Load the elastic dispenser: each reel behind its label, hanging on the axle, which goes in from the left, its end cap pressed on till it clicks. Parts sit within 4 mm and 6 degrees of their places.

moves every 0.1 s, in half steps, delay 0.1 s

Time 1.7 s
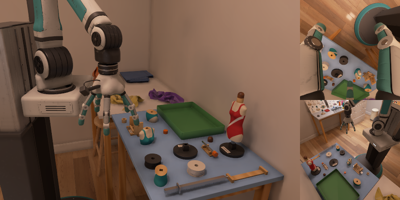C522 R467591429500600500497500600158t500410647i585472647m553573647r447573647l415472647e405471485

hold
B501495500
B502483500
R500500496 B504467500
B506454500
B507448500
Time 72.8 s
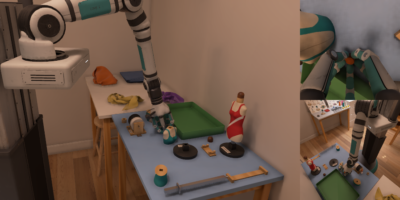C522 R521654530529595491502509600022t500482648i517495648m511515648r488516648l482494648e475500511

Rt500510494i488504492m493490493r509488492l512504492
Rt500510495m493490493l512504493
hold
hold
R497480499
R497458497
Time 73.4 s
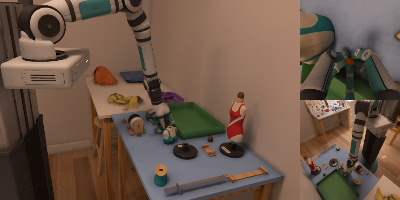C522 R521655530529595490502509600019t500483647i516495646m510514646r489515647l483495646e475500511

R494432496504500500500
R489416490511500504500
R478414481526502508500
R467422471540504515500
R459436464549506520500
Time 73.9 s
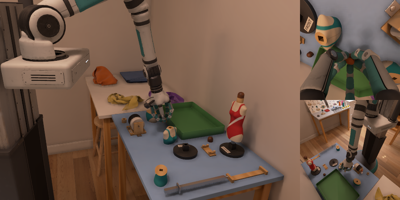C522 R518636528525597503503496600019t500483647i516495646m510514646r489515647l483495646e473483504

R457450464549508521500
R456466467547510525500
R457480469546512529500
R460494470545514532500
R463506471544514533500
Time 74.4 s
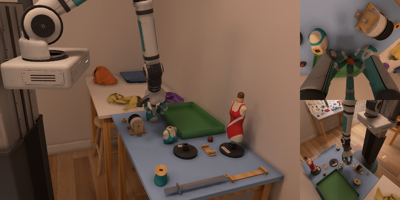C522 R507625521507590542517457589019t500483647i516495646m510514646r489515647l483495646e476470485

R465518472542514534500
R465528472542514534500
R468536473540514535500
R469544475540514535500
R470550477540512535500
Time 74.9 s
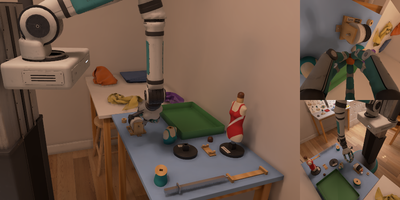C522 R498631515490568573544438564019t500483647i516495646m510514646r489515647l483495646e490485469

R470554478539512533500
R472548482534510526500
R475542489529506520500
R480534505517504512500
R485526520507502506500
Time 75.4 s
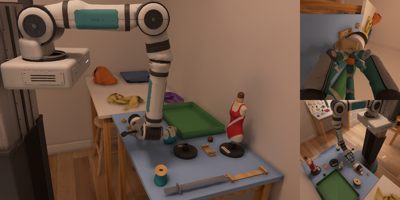C522 R491644512483539591565435540019t500483647i516495646m510514646r489515647l483495646e500515456

R492512517
R496504506
hold
hold
R498498501
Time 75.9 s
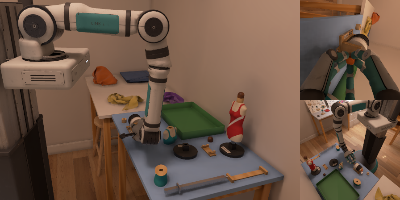C522 R490646515483537591566436539019t500483647i516495646m510514646r489515647l483495646e500521458

R497496503
R497496503
R496498506
R496498506i489503494l511503495
R495498504t500507496i491502496m495493496r506491495l508502496
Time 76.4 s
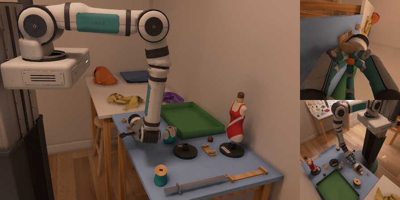C522 R490646517483538591566436539019t500483647i516495646m510514646r489515647l483495646e500521459

Rt500502499i497501499m498498499r502497499l503501499
Rt500499500i501500500m500501500r500501500l500500499
R498498501l499500500
R497498503m500500499r500500499
R496498506
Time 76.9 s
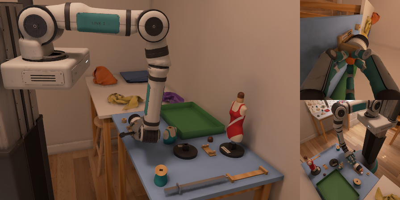C522 R489646517483538591566436539023t500481647i518494647m511516647r489516647l482494646e500521460

R495498504
R497498503
R497498503
Rl501500499
hold
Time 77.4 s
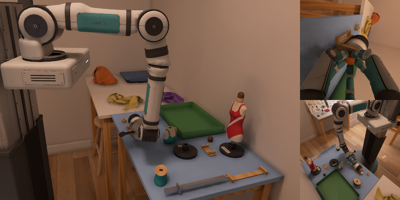C522 R489646519483538591566436539023t500481647i518494647m511515646r488516647l482494647e499521462

Rt500501499i500500499
hold
Rt500499499i501500499m501501500r500501500l499500499
Rt500496499i504499500m503504500r498503500l496499499
Rt500496499r498504499
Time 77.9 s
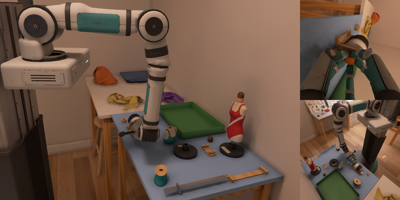C522 R489646519483538591566436539024t500480647i518494646m511516646r488517647l481494646e499521462

Rt500497500m502502501r498502500
R498496496r499501500l499500501
R501490484
R503482472t500497500i503499500m501502500r498502500l497499501
R504462470t500494500i506498500m503505500r496505500l494498501
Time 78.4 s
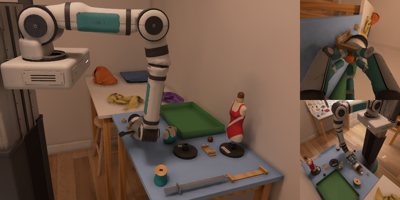C522 R489645517484538591566436539031t500477646i522493646m514519647r486519646l478493646e500520460

R503444477500502500500t500491500i509497500m505508500r495507500l491497500
R499434487495510504500t500489500i511496500m507510500r494509500l490497500
R494438496490520511500t500489500i512496500m507510500r493509500l489496500
R492460506484528518500t500489500i512496500m507510500r493510500l488496500
R491482513480534520500t500489500i512496500m507510500r493510500l488496500
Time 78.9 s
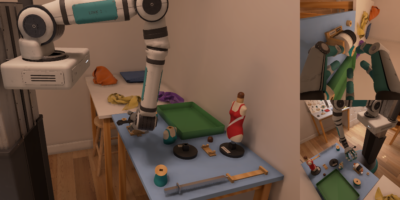C522 R489631513491542590573441534058t500463646i535489646m521530647r479530646l465489646e498505456

R490492518477536522500t500488500i512496500m507510500r493510500l488496500
R490492518474538521500t500488500i511496500m507510500r493510500l489496500
R489492518471538518500t500489500i511496500m507510500r493510500l489496500
R487492519470536516500t500489500i511496500m508510500r493510500l489496500
R486492522469536514500t500489500i512496500m508510500r493510500l488496500
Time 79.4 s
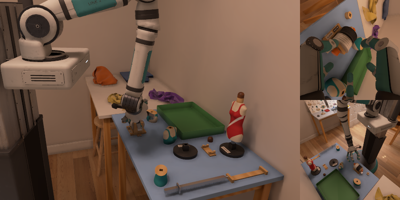C522 R488630518510562577591463517093t500445646i551483646m531544647r468544647l449483646e493491469

R486492522470536511500t500489500i512496500m507510500r493510500l488497500
R487492524473538508500t500489500i512496500m507509500r493510500l488497500
R488492523475540507500t500489500i511497500m507509500r493509500l489497500
R488492523477540506500t500488500i511497500m507509500r493509500l489496500
R488492521481542506500t500491500i511497500m507510500r493509500l489496500
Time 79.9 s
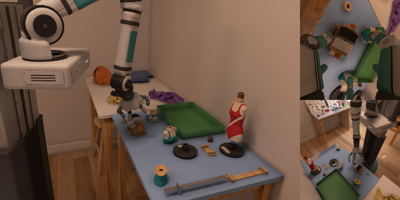C522 R485629524526581552596474492128t500428647i569478647m542558647r458558647l431478647e477477493

R488492521485544507500t500488500i511496500m507510500r493510500l489496500
R488492523489548505500t500488500i511496500m507509500r493509500l489496500
R490492522494550505500t500494501i508497500m505507500r495507500l492497500
R489494520496550506500t500495500
R489494518499550507500t500498500
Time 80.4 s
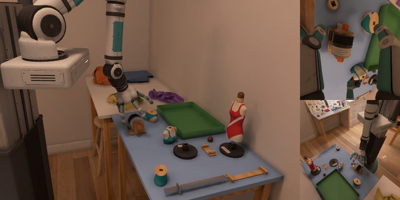C522 R483627529538588529586478455158t500412647i585472646m553573647r448572647l415472647e459471508

R490494518502548508500
R491496515504546509500
R494496511506540508500
R495496509505530506500
R496496506504520505500
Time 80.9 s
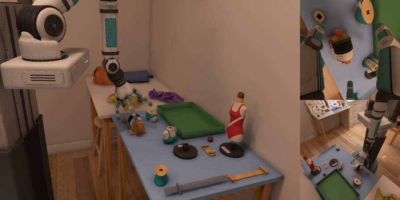C522 R481627533540590516562485423158t500410647i586472647m553573647r447573647l414472647e450469514

R496498502501510502500
R499498498500504500500
hold
hold
hold
hold
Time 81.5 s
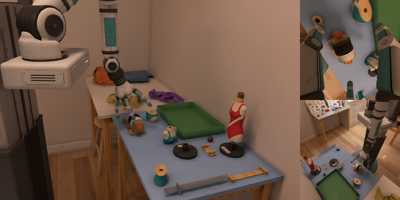C522 R480626534540591514557487419158t500410647i586472647m553573647r447573647l414472647e448468514

hold
R500498496
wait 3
Ri502500499l498500499
Ri509497496l491497496
Ri514496493l484495491
Ri517495490l485495492
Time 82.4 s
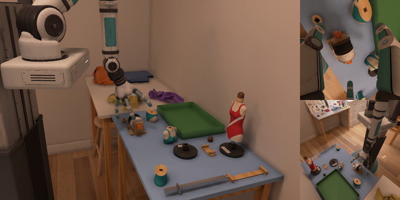C522 R481626534540591514557487419158t500410647i588472646m553573647r447573647l412471646e449468514

Ri513496492l484495489
Ri512496491l486496490
Ri510496491l490497492
hold
hold
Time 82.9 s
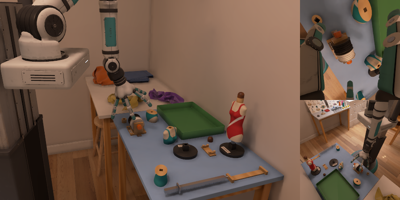C522 R481626534540591514557487419158t500410647i608465633m553573647r447573647l389464631e449468514

R504512500t500504500m498497500r502497500
R512526501t500503501i501500500m498497501r502497501
R519542502t500509503i499501502m495493503r505493503l502501502
R522552505t500501499i500500501m500500499r500499499l500500499
R522552505t500502500m499499500r501498500l501500500
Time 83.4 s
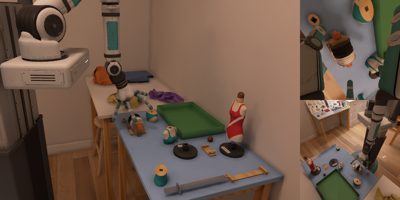C522 R483632534540591513557487419156t500414648i613463629m551570648r450570648l387464630e452474516

R520544504t500508502i497501503m496494502r504494502l502500502
R514534502t500498499i501500499m501501499r499502499l498499499
R510524502t500502500i501500499m499499500r501499500l500500501
R504510500t500494498i502499497m502504498r497504498l499500499
Ri503499497
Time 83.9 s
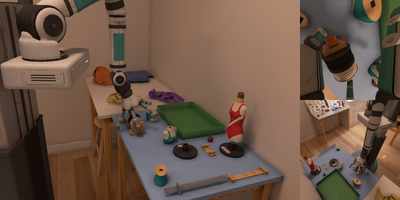C522 R488643536540591513557487419150t500417648i611464631m549567648r451567648l388463630e458485520

Rl498500498
Rt500502499i503499497m501501499r500500499l498499498
Rt500506499m498497499r502497499
Rt500509499m496494499r504494499
Rt500510500m495492500r506492500
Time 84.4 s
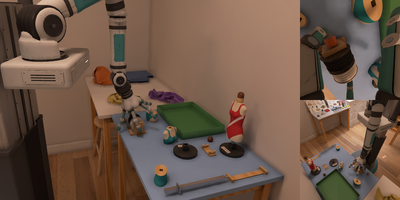C522 R488643536540591514557487419151t500418647i611464631m550569647r451568647l389464631e458485520

Rt500508500m494492500r506492500
Rm494491500r503496500
Rt500492500m497496500r501500500
Rt500492500m498496500r499500500
Rt500501501i502499498r503495501
Rt500514501i499500500m494492500r508489501l502501502
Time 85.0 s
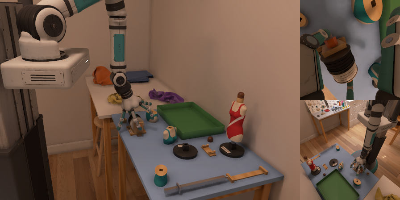C522 R488643536540591514557487419134t500420647i610464632m541557647r456561646l388463630e458485520

Rt500522501i497501503m491487500r512484501l505502504
Rt500521500i494502505m490487500r511484500l508503506
Rt500521499i495502504m492489499r512480499l506502505
Ri495502504l506502505
Rt500504499i507498494m509512500r501495500l492497493
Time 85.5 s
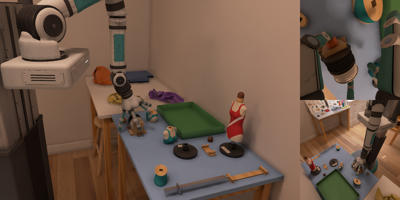C522 R488644536540591513557487419117t500428647i605466636m532544647r459559647l395466635e458485520

Rt500505499i507498494r501494500
Rt500506500i506498495m509513500r502493500l493498493
Rt500508501i505498495r503492501l496499496
Rt500509501r504491501
Rt500510501r504490501
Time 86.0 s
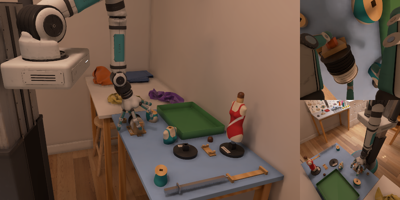C522 R488644536540591513557487419126t500427646i611464631m539554647r458559646l389464630e458485520

R499498498t500510501i504499497r505489501
Rt500508501i503499498m502503500r503491501
Rt500505501i503499497m504505500r502493501
Ri501500499m503504500
Rr502493502
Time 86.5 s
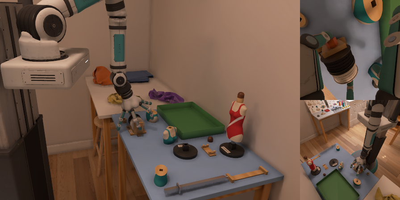C522 R488644536540591514557487419128t500427646i613463629m541557647r457559646l387463629e458485520

R499498498500500500500
Ri502499498
R497496497t500505501m501501500r502494501
R492484497t500501501m503504500r500497501
R486470493t500497501i501500499m505506500r497501501
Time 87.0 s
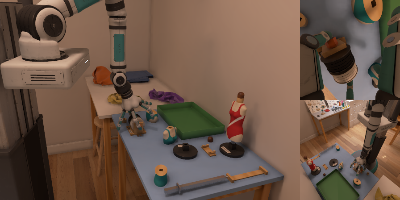C522 R488643536540591513557487419130t500427647i612464630m543559646r457559647l387463629e458485520

R476448491t500493501m506508500r495505501
R468432488t500487500m506509500r492510501
R466426487t500487499m506508500r493512499
R467430486i502499498
R475444489t500496499
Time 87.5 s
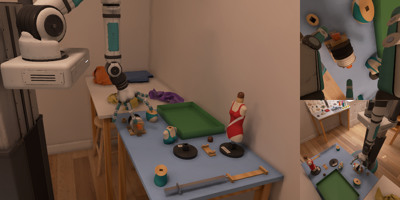C522 R482630534540591514557487419157t500414647i611464631m551571647r448569648l387463629e451472516

R481460493
R491480495i501500499
hold
hold
hold
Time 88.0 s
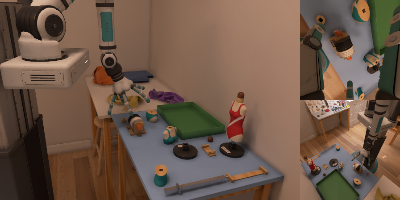C522 R478621533540591514557487419158t500410646i613463629m553573647r447572647l387463629e445463511

hold
Ri496501503l504501503
Ri487504510l512504510
Ri479507515l521507515
Ri477507514l523507514
hold
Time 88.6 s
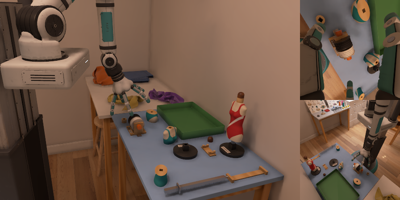C522 R478621533540591513557487419158t500410646i599468640m553573647r447572647l401468640e445463511

hold
hold
hold
R506498493500498500500t500503501i497501501m499499500r501499500l503501501
R515498489498496501500t500506500i494502500m497496500r503496500l507503501
R526500484496494500500t500509500i491503500m495493500r505494500l510503501
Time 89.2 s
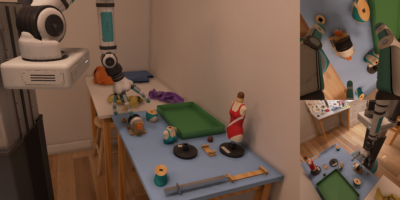C522 R479621532540591514557487419158t500410646i586472646m553572647r447572647l414472646e446463511

R537502479496492500500t500510500i491503500m494492500r506492500l511504500
R547502472496490500500t500509500i491503500m494492500r506492500l510503500
R556502468493488499500t500507500i490503500m494492500r506492500l510503500
R561504465493484499500t500506500i489504500m493491500r506492500l510503500
R565504464493484499500t500505500i489504500m493491500r506492500l510503500
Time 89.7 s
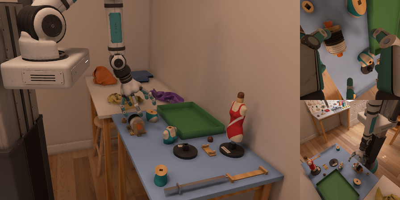C522 R489622527539591512564483425135t500425647i572476647m545561647r456561647l430477647e454464506

R567504463492484497500t500506500i496502500m497497500r505493500l504501500
R564504462494482496500t500507500i496501500m498497500r502498500l503501500
R564502462494480496500t500503500i499500500m500499500r500501500l501501500
R564502462492480497500t500503501i488504500m493490500r506492500l512504500
R561502465491480495500t500498500i499500500m500499500r500500499l501500500
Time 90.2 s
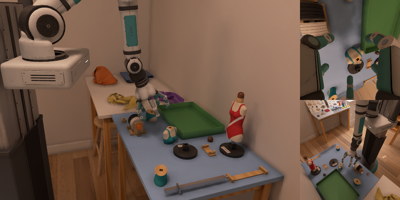C522 R507623517538591513575477438117t500433647i562480647m539553647r461553647l438480647e466466496

R558504467493482494500t500502500m500500499r500499500l499500500
R548502471493484494500t500502500i504499500m502503500
R539500475494486496500t500503500r499501500
R528500480497490497500
R518500487498494496500
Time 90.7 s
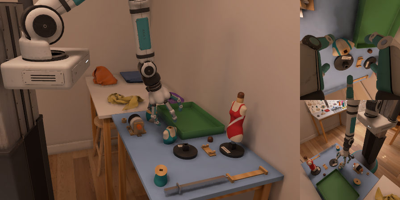C522 R522624509539591513583471453113t500435647i560480647m538552647r462552647l440480647e474469488

R507500492
hold
R499498498500500500500
hold
hold
hold
